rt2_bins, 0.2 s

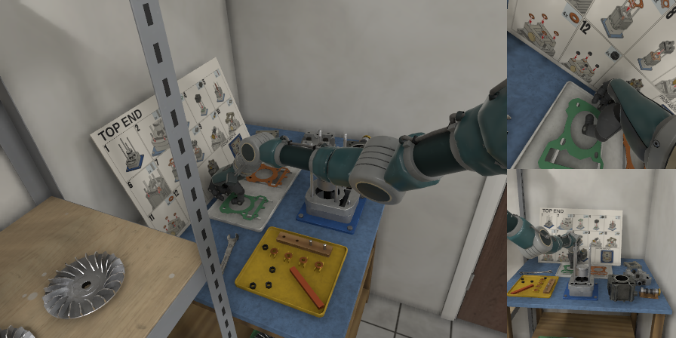R 664 -423 805, 3 -1 -100, 100 -5 3, 13, tips 17 27 106, 17 67 108, 6 43 74, -10 40 66, -21 39 60. Base. Camera 206 216 1443, 41 -72 -57, -90 -43 -10

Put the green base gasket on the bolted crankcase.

0 128 128 128 128 128 128 232 128 131 128 129 125 128 128 128 128 128 128 128 128 128 128 128 128 128
